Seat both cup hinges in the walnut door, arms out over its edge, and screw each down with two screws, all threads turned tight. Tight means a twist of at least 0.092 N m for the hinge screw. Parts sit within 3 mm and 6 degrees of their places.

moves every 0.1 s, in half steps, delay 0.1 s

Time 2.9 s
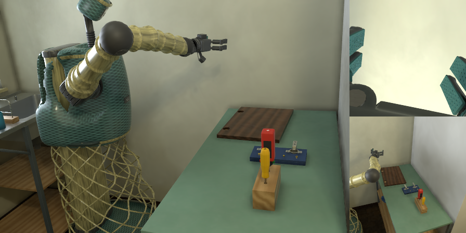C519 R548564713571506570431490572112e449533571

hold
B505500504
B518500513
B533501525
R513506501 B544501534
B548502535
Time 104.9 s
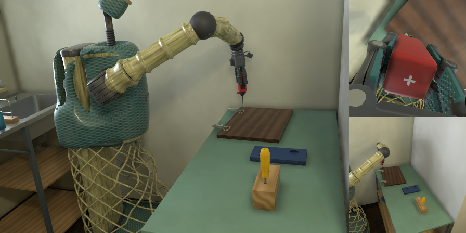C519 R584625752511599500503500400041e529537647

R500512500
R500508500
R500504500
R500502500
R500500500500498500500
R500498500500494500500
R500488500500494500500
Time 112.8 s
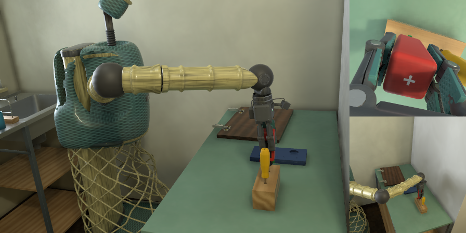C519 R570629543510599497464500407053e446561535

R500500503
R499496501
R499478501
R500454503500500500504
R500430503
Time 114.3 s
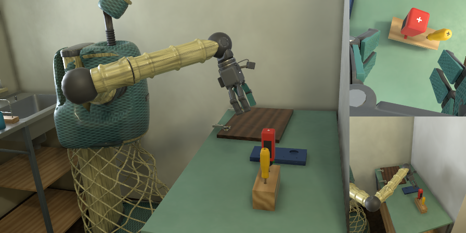C519 R554599555533591476461490408083e423562531

R496500504499500499503
hold
hold
R501498501
hold
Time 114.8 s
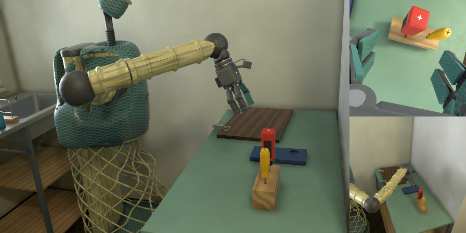C519 R552599555535591475461490408086e421564530

hold
hold
hold
hold
hold
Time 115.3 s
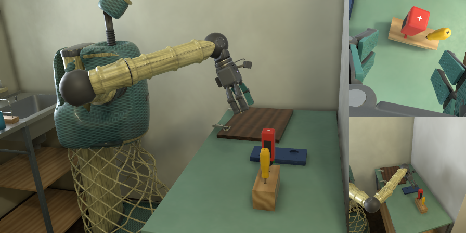C519 R553598555534591475461490408086e421564530

hold
hold
hold
hold
hold
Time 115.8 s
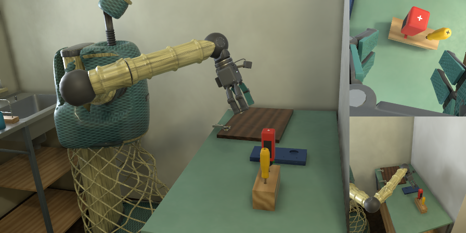C519 R553598556534591475461490408086e421564530

done
